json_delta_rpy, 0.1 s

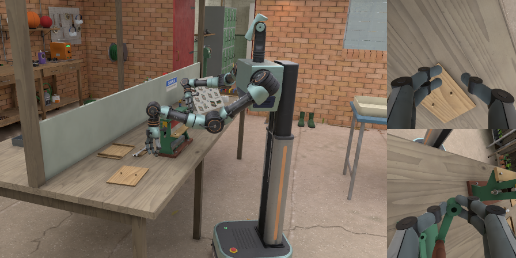R 348 -551 147, -11 69 -71, 42 68 60, 10, tips 0 -13 144, 12 14 145, -12 15 145. L 623 149 110, 0 0 -100, -51 86 1, 30, tips 0 24 145, 12 -23 147, -12 -23 146. Base. Camera 634 1879 800, -12 -94 -31, -99 12 3

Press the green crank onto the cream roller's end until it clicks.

{"right": {"position": {"x": -3.2, "y": 16.2, "z": 3.1}, "rotation": {"roll": 5.3, "pitch": 3.7, "yaw": -5.7}, "grip": 0.00}}
